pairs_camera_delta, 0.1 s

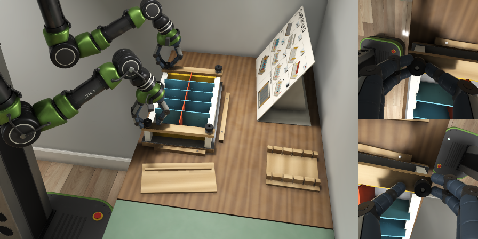R -97 7 1350, -7 77 64, -99 5 -16, 39, tips 0 -29 146, 12 28 147, -12 26 146. L -47 -219 1619, -7 75 65, 99 13 -5, 16, tips 0 17 143, 12 -16 145, -12 -16 145. Base. Camera 1833, 0 -76 -64

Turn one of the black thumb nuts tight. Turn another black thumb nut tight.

R: position x=+0 y=+0 z=+0 grip=-1 thumb thumb_x=+0 thumb_y=+0 thumb_z=+0 index index_x=+0 index_y=+0 index_z=+0 middle middle_x=+0 middle_y=-1 middle_z=+0 | L: position x=-1 y=+0 z=-1 rotation rx=+0.0 ry=+21.0 rz=+17.8 grip=-15 thumb thumb_x=+0 thumb_y=-22 thumb_z=-10 index index_x=+0 index_y=+17 index_z=-7 middle middle_x=+0 middle_y=+16 middle_z=-6 | base forward=+0 left=+0 turn_left=+0.0
